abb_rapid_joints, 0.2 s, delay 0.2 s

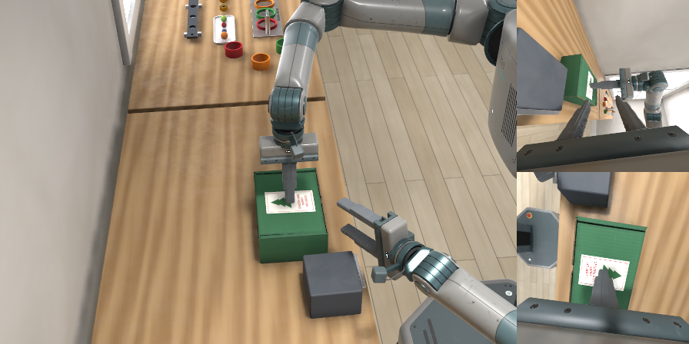R joints 96 14 -103 92 -84 78 -14, 604 0 96, 0 0 -100, 100 0 0, 0. L joints 12 68 -33 135 -96 12 70, 496 161 168, 52 -84 -15, 13 -10 99, 60. Torso joints 669. Base. Camera 691 1302 1227, -1 -78 -63, -100 5 -5
T_ROB_R: MoveAbsJ [96.5,14.4,-103.4,92.2,-84.2,78.0,-13.6], vmax, fine, tool0;
T_ROB_R: g_MoveTo 0.0;
T_ROB_L: MoveAbsJ [11.6,67.5,-32.7,135.2,-96.5,12.2,69.6], vmax, fine, tool0;
T_ROB_L: g_MoveTo 59.8;
Set_torso [668.6];
Set_base [0.0,0.0,0.0];

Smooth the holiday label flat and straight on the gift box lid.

T_ROB_R: MoveAbsJ [96.6,15.5,-103.7,99.3,-85.6,77.2,-7.6], vmax, fine, tool0;
T_ROB_R: g_MoveTo 0.3;
T_ROB_L: MoveAbsJ [11.6,67.4,-32.8,135.2,-96.4,12.2,69.4], vmax, fine, tool0;
Set_base [0.2,0.1,0.0];
